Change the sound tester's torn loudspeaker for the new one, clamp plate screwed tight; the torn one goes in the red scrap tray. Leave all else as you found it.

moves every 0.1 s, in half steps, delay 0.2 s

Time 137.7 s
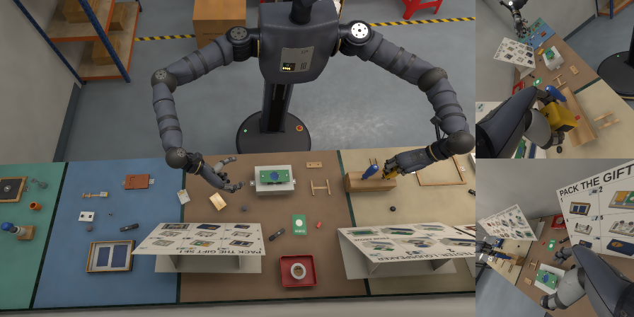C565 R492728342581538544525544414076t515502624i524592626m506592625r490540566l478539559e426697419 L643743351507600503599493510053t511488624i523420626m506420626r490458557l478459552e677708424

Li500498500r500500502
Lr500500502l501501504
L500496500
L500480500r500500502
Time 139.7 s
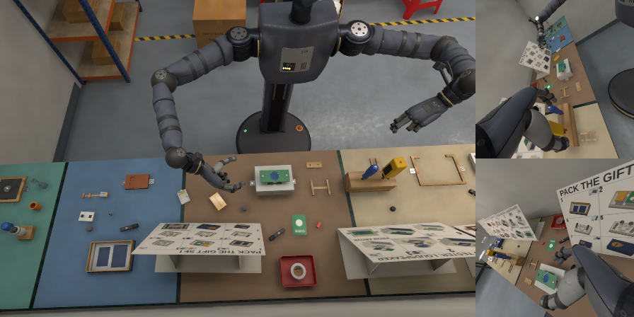C565 R492728342581538544525544414076t515502624i524592626m506592625r490540566l478539559e426698419 L642713378500600500593500536074t514498624i523409625m506409625r490460566l478461560e689697451

hold
hold
L500500500
hold
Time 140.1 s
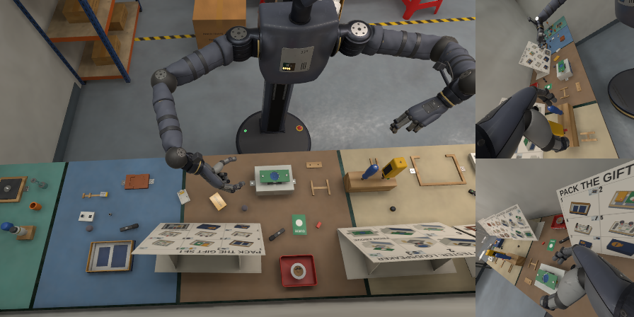C565 R492728342581538544525544414076t515502624i524592626m506592625r490540566l478539559e426698419 L642713378500600500593500535074t514498624i523409625m506409625r490460566l478461560e689697451

hold
hold
hold
hold
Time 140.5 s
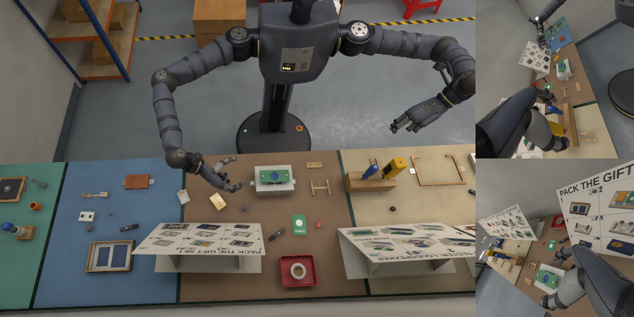C565 R492728342581538544525544414076t515502624i524592626m506592625r490540566l478539559e426698419 L642713378500600500594500535074t514498624i523409625m506409625r490460566l478461560e689697451

done
